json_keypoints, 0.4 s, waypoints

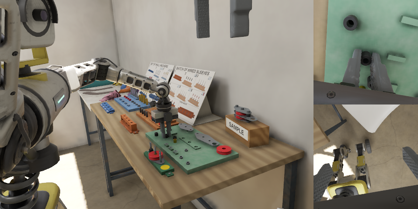R 398 -243 1310, 0 0 -100, 0 -100 0, 110. L 437 422 873, 0 0 -100, 97 22 0, 16. Base. Camera 244 -584 1308, 15 95 -27, 98 -18 -9
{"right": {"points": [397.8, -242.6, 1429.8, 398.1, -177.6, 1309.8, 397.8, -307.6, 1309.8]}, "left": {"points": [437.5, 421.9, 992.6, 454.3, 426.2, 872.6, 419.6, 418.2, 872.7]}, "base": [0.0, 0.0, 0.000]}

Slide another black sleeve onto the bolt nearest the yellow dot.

{"left": {"points": [397.2, 295.4, 1043.3, 406.7, 298.0, 923.3, 387.2, 293.5, 923.3]}}
